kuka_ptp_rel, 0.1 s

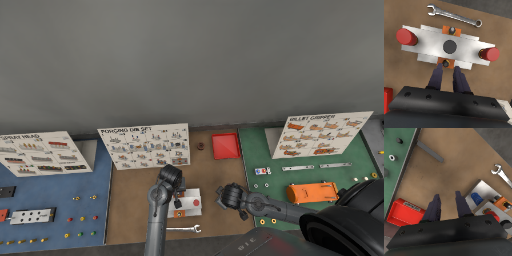R joints -33 30 -38 121 3 -78 23, 133 -148 147, 0 0 -100, -35 94 0, 37. L joints -9 -3 -28 93 -29 -103 33, 254 32 142, -23 11 -97, 41 91 0, 28. Torso joints 768. Base. Head -29 69. Camera 209 -27 995, 32 -17 -93, -48 -88 0

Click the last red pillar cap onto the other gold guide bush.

; hold
